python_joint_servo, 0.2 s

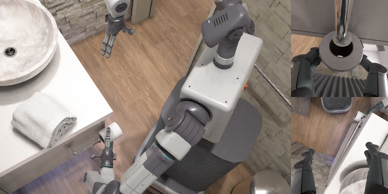R joints 142 14 -122 90 -48 75 148, 490 16 1077, 0 0 -100, 0 100 0, 126, tips 0 -75 146, 12 74 147, -12 74 147. L joints 35 60 -89 76 -154 -58 20, 377 235 626, 48 -87 -9, 9 -5 99, 69, tips 0 46 146, 12 -40 146, -12 -42 147. Torso joints 213. Camera 89 718 2141, 14 -45 -88, -87 -49 11
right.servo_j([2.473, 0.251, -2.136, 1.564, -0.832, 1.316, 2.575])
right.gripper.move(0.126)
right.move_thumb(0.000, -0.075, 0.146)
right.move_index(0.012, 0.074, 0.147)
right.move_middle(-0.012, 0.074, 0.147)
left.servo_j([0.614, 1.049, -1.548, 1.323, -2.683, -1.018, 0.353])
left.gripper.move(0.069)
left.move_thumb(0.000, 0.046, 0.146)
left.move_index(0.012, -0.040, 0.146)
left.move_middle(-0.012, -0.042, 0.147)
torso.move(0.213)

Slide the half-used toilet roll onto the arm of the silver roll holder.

left.servo_j([0.699, 1.037, -1.635, 1.277, -2.694, -1.064, 0.391])
left.gripper.move(0.055)
left.move_thumb(0.000, 0.039, 0.146)
left.move_index(0.012, -0.034, 0.146)
left.move_middle(-0.012, -0.035, 0.146)
